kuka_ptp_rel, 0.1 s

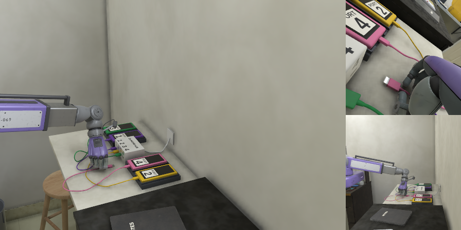R joints -19 75 99 -31 -91 123, 586 76 -1, 4 3 -100, -16 -99 -4, 0, tips 18 34 104, 19 62 105, 6 36 87, -9 32 79, -18 32 70. Torso joints 704. Base. Camera 263 -1152 781, 42 82 -39, 89 -45 3

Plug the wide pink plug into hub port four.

PTP_REL {A1 -0.03, A2 -0.23, A3 1.2, A4 0.01, A5 0.17, A6 0.14}
